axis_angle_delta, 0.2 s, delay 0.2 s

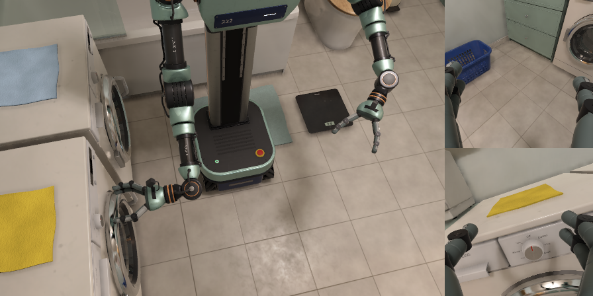R 534 -513 891, 0 -100 0, -97 0 -26, 99, tips 0 -59 146, 12 57 146, -12 57 146. L 460 321 864, 66 -64 -38, -72 -69 -9, 126, tips 0 75 145, 12 -74 147, -12 -74 147. Camera 977 -281 1979, -46 11 -88, 22 98 0

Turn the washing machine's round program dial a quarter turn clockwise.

right position: 0.1 -0.1 -3.8; rotation: 0.38 -0.86 0.34 0.1; gripper: 10.0; thumb: 0.0 0.0 0.0; index: 0.0 0.0 0.0; middle: 0.0 0.0 0.0
left position: 0.0 0.0 -3.8
